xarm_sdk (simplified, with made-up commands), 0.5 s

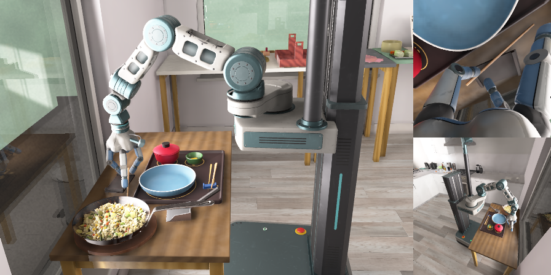R 569 96 43, 2 -5 -100, 95 31 1, 18, tips 0 -19 158, 124 0 138, 0 18 158, -124 0 138. Base. Camera 50 1271 693, 17 -90 -40, -99 -17 -4
arm.set_servo_cartesian([568.6, 95.7, 43.5, 179.6, 3.2, 108.3])
arm.set_gripper_position(95)
arm.move_thumb(0.0, -18.6, 157.8)
arm.move_index(124.1, 0.0, 138.1)
arm.move_middle(0.0, 18.4, 157.8)
arm.move_ring(-123.9, 0.0, 138.3)
base.move(0.0, 0.0, 0.0)

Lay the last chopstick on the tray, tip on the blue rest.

arm.set_servo_cartesian([569.6, 94.3, 23.1, 179.8, 3.5, 108.4])
arm.set_gripper_position(97)
arm.move_thumb(0.0, -19.2, 158.0)
arm.move_index(124.4, 0.0, 137.8)
arm.move_middle(0.0, 18.5, 157.7)
arm.move_ring(-123.2, 0.0, 138.1)
